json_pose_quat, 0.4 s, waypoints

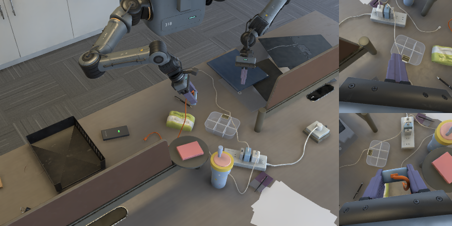R 458 -141 316, 31 46 -83, 83 -56 0, 49. L 413 173 245, 51 -39 -76, -65 -76 -5, 0. Base. Camera 1555 -876 1519, -62 35 -71, 48 88 1
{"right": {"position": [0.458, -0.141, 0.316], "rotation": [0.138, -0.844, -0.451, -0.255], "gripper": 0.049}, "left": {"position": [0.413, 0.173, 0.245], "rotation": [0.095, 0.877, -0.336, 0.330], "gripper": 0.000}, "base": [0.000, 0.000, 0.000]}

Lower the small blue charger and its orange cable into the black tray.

{"right": {"position": [0.457, -0.141, 0.316], "gripper": 0.040}, "base": [0.000, 0.000, -0.221]}
